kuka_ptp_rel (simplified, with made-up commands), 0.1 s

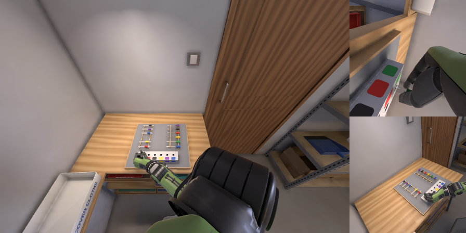R joints -15 3 102 -14 -73, 493 -216 75, 72 -59 -37, 63 77 0, 2, tips 15 34 125, 16 60 126, 6 44 72, -10 40 64. Torso joints 800. Base. Head -51 44. Camera 102 -64 759, 45 -56 -69, -78 -63 0

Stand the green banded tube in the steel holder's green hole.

GRIP(6.0)
SET_thumb({thumb_x 0.1, thumb_y -1.2, thumb_z 0.2})
SET_index({index_x -0.1, index_y 2.3, index_z 0.2})
